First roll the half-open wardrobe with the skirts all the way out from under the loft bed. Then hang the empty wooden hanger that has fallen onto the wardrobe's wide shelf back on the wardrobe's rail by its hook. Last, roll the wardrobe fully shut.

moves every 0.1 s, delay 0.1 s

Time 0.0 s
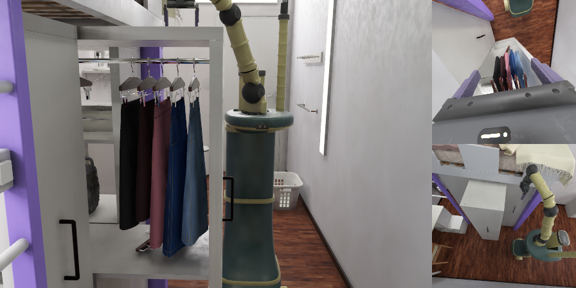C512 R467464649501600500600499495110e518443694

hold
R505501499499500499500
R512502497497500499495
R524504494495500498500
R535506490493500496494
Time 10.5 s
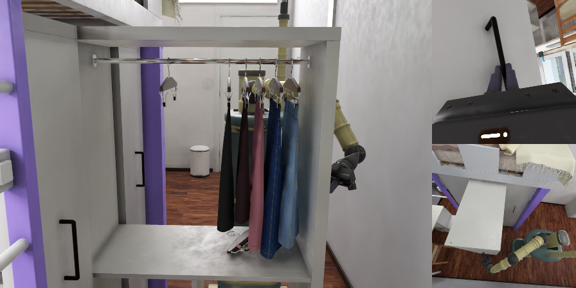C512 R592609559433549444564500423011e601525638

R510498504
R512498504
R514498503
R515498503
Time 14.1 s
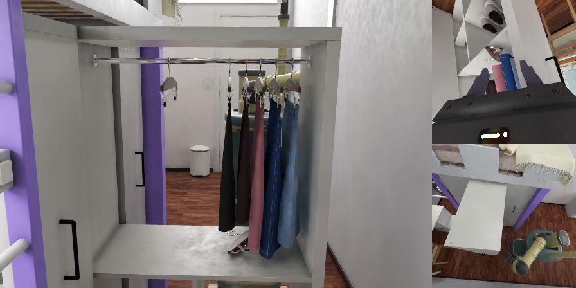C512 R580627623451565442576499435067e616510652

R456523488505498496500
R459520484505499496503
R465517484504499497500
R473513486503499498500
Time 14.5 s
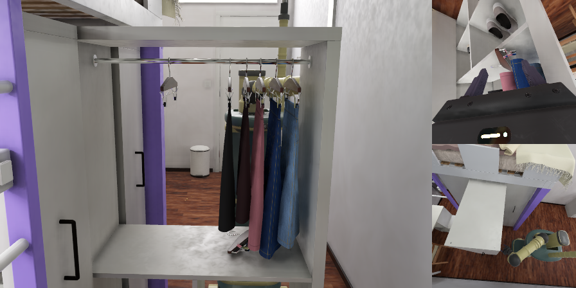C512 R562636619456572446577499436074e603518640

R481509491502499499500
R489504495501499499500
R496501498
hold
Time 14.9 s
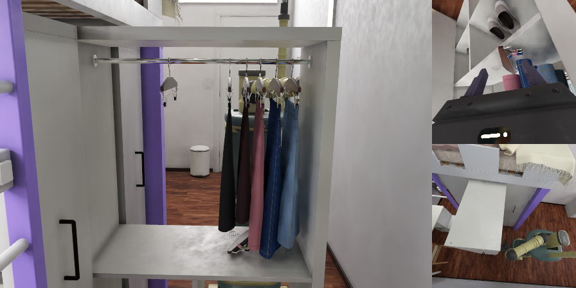C512 R555640615458574448578500438074e594521634

R501500500
hold
hold
hold
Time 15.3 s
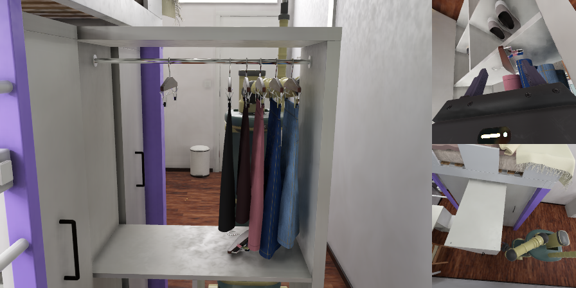C512 R555640615458574448578500438074e593521634

R500499501
R501499500
hold
hold
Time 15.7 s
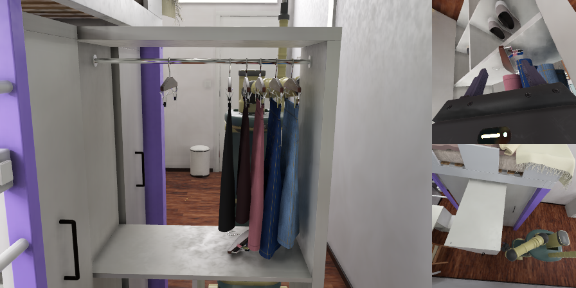C512 R555639615459574447578500438074e593521634

hold
R497503496498501501500
R493506491495503502500
R490509484491504502500
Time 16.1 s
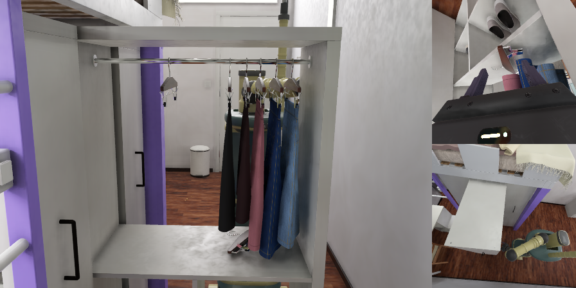C512 R555640615458573447578499437074e594522634

R487511478489504503497
R485514477488504504500
R485515476488504503500
R485515478491503502500
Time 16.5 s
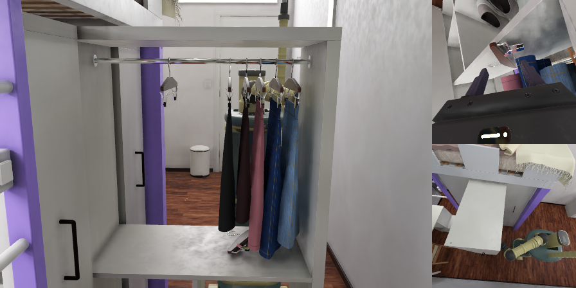C512 R549645606451563439574493433071e594533633

R485515480494502502500
R487515483
R489514486
R491511489
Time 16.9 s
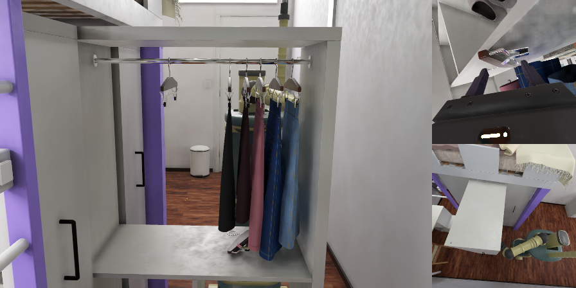C512 R543652596448555435572489432071e590543633

R493509491
R496505495
hold
hold
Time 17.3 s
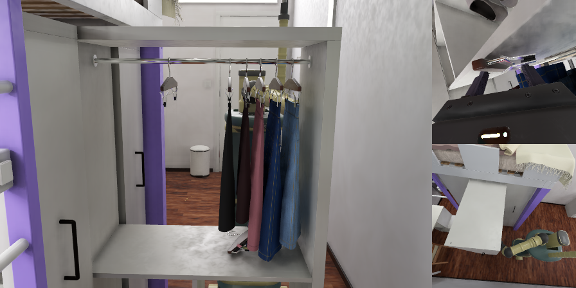C512 R540656593448555435573489432071e587547632

R500500500499500500460
R500500500499500500460
R500500500500500500460
R500500501501500500490
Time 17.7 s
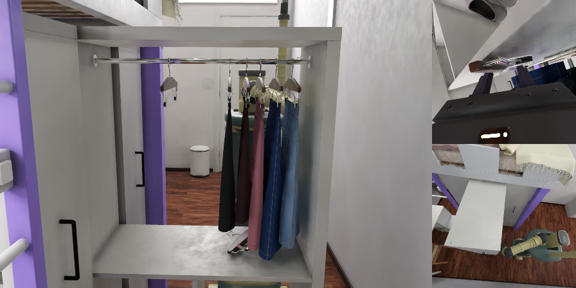C512 R540656593448555435573489432050e587548632

R500500501500500500490
R500500500500500500490
hold
hold
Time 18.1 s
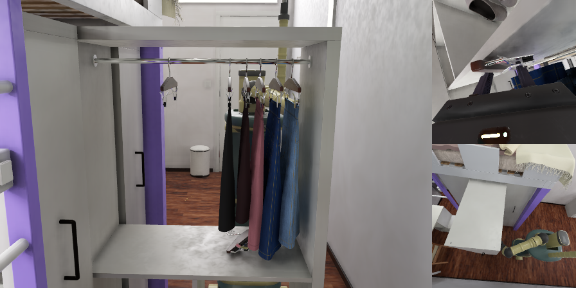C512 R540656593448555435573489432049e587548632

hold
hold
hold
hold
R500500499
